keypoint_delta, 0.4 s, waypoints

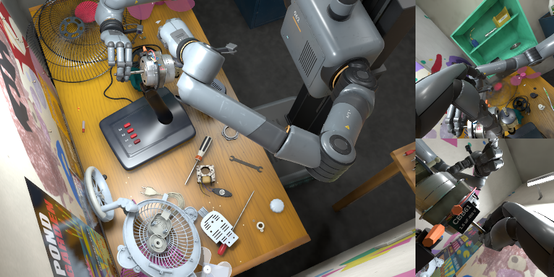R -191 965 570, 3 41 -91, 33 -87 -37, 0, tips 17 42 122, 24 52 123, 6 50 122, -14 43 56. L -51 902 634, -18 94 29, 50 34 -80, 72, tips 17 13 122, 29 -106 124, 6 -44 75, -13 -40 67. Base. Camera 1384, 3 93 38, 100 -4 0

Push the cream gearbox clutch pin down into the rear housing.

R500498501500500500500500500t502518493i500494497m500497498r500500500 L502503513493492492515521458t500484502i499517501m500500500r500500500 B500500499
